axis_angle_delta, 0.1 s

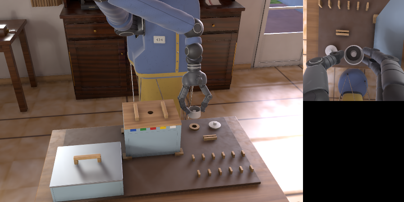R 658 45 124, 31 1 -95, 1 -100 -1, 49, tips 0 -37 176, 15 35 178, -15 35 178. Base. Camera 1803 -281 893, -84 9 -53, 11 99 -1

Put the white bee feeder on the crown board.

position: 0.5 -1.5 4.8; rotation: -0.58 0.80 0.19 0.1; gripper: 3.5; thumb: 0.0 0.9 -0.2; index: 0.0 -0.7 -0.1; middle: 0.0 -0.7 -0.1
base: 0.0 0.0 0.0
